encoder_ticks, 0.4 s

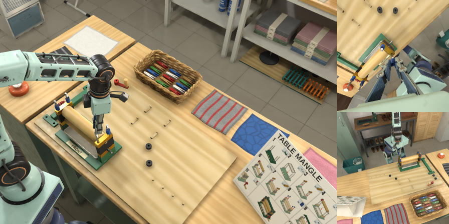R joints 31 0 -1 121 2 68 16, 296 -154 261, -12 12 -99, -75 -66 1, 16. Torso joints 415. Base. Camera -270 -619 1253, 58 20 -79, 37 -93 3
2403,2053,2038,3423,2076,2825,2225,16,415,0,0,2048

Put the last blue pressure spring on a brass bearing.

2403,2052,2037,3440,2083,2815,2220,10,415,0,0,2048
